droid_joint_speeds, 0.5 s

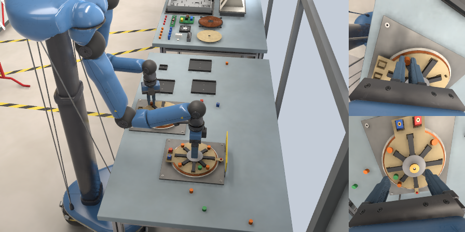R joints 9 11 101 0 -112 -4, 490 -282 971, 0 0 -100, 8 100 0, 86. L joints -25 -24 124 0 -100 -56, 268 129 907, 0 0 -100, 99 16 0, 15. Torso joints 792. Base. Camera 411 -1471 2174, -1 76 -65, 100 1 0

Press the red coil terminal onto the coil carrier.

[0.00, 0.00, 0.00, 0.00, 0.00, 0.00, 0.08, 0.01, 0.03, 0.07, 0.00, -0.10, -0.01, 0.73, 0.000, 0.000, 0.000, 0.000]
